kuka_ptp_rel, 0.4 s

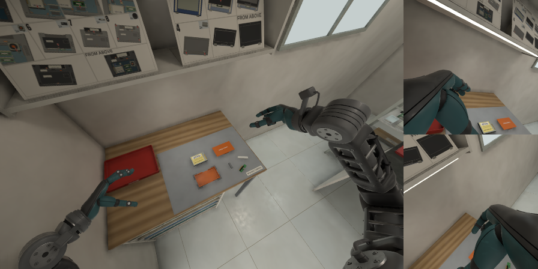R joints -4 60 30 141 58 -91 109, 450 -350 479, 52 56 -65, 54 -80 -26, 45, tips 15 4 123, 15 85 120, 6 43 74, -10 40 66. L joints -1 4 10 129 58 -80 21, 458 136 340, 0 -84 -54, -99 8 -13, 96, tips 15 12 123, 21 -106 124, 4 -106 125, -13 -107 122. Torso joints 478. Base. Camera 227 -31 834, 55 -25 -80, -42 -91 0

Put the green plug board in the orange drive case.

R: PTP_REL {A1 -15.44, A2 -10.77, A3 2.39, A4 -5.55, A5 -1.87, A6 17.05, A7 -34.75}
R: GRIP(21.5)
R: SET_thumb({thumb_x 1.4, thumb_y 14.6, thumb_z -11.2})
R: SET_index({index_x 1.3, index_y -8.9, index_z -4.7})
L: PTP_REL {A1 0.01, A2 -0.01, A3 -0.02, A4 -0.06, A5 -0.01, A6 0.05, A7 -0.06}
